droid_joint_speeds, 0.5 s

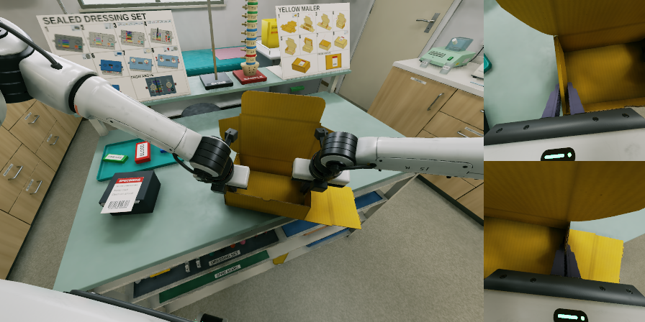R joints 96 28 -113 101 -110 64 -101, 525 -111 20, 34 1 -94, 2 -100 0, 2. L joints 109 28 -127 119 -117 59 -80, 471 124 34, 41 0 -91, 0 -100 0, 17. Torso joints 326. Base. Camera 149 17 497, 68 15 -72, 21 -98 0

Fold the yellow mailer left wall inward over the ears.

[0.00, 0.00, 0.00, 0.00, 0.00, 0.00, 0.00, 0.86, 0.00, 0.01, 0.00, 0.01, -0.01, -0.01, -0.01, 0.92, 0.000, 0.000, 0.000, 0.000]
